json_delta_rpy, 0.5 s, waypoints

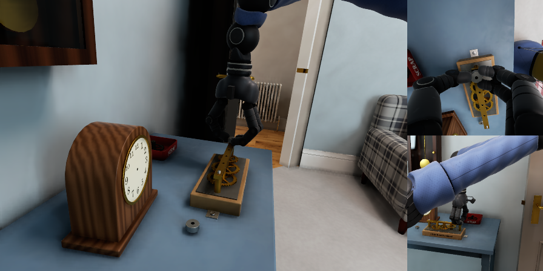R 618 -194 81, 0 0 -100, -100 7 0, 10, tips 0 -18 158, 15 15 160, -15 15 160. Base. Camera 443 402 299, 38 -87 -32, -91 -42 7

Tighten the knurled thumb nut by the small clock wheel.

{"arm": {"position": {"x": -1.9, "y": -0.9, "z": 0.0}, "rotation": {"roll": 0.3, "pitch": -0.1, "yaw": -55.4}, "grip": 0.00, "thumb": {"thumb_x": 0.0, "thumb_y": 7.5, "thumb_z": -3.7}, "index": {"index_x": 0.0, "index_y": -5.0, "index_z": -2.6}, "middle": {"middle_x": 0.0, "middle_y": -5.6, "middle_z": -2.8}}, "base": {"forward": -0.4, "left": 0.0, "turn_left": 0.0}}
